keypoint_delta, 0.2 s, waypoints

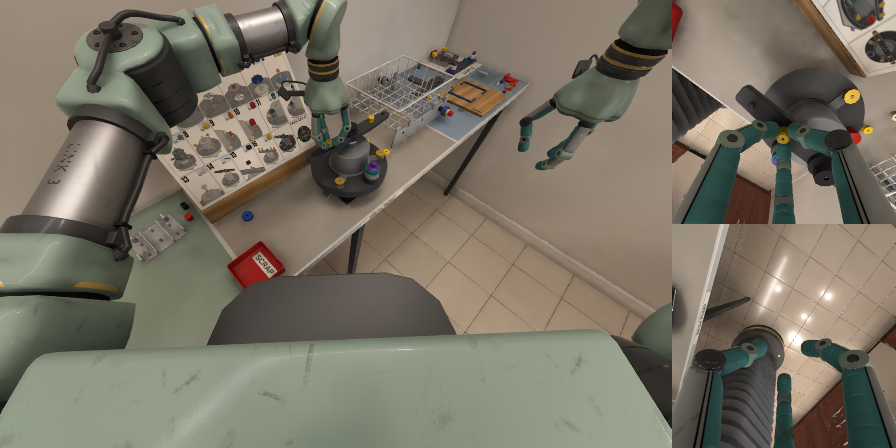R 413 307 361, 2 100 -1, 66 -2 -75, 45, tips 0 -30 146, 26 16 147, -26 15 146. L -18 366 477, 3 100 -3, -44 4 90, 12, tips 0 13 146, 13 -7 146, -12 -7 146. Base. Camera 558, 0 85 53, 100 0 0

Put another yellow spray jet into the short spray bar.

R501500500503501496497501503t500500500i500500500m500500500 L492476499496500509505499489t500507500i505497500m495497500 B500500499
